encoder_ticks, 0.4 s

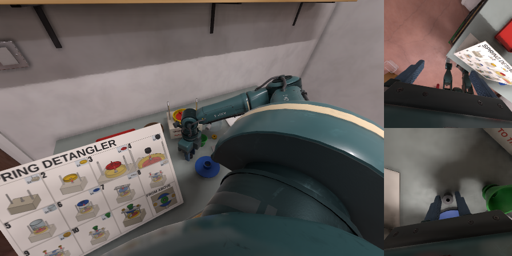R joints 53 79 -81 112 -107 67 29, 349 -384 18, 0 0 -100, 12 -99 0, 34. L joints 132 41 -113 89 -60 98 -137, 464 230 390, 0 0 -100, 0 -100 0, 110. Torso joints 455. Base. Head -51 41. Camera 82 -65 550, 47 -58 -66, -78 -63 0
2656,2949,1123,3321,828,2814,2375,34,3552,2520,766,3062,1369,3158,493,110,455,0,0,2048,1466,2520

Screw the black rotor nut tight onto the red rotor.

2657,2950,1124,3322,829,2815,2374,17,3552,2520,766,3062,1369,3158,493,110,455,0,0,2048,1468,2519
